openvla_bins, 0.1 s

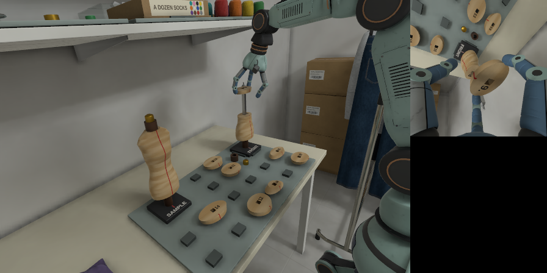R 174 -192 879, -14 80 59, -76 -47 45, 90, tips 0 -49 147, 50 24 147, -50 23 147. Base. Camera 569, -10 -90 -41

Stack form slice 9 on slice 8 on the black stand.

131 116 141 128 128 128 135 128 128 128 128 128 128 128 128 128 128 128 128
